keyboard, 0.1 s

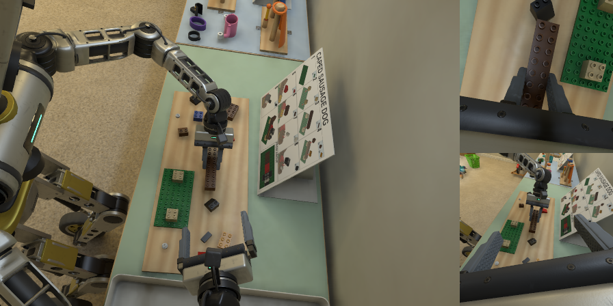R 40 634 262, -4 33 94, 92 -36 17, 110. L 40 892 569, -1 90 -44, -100 0 2, 31. Base. Camera 947, 9 82 57, 99 -11 0

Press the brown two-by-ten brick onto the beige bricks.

L> a16 r3 s14 x10
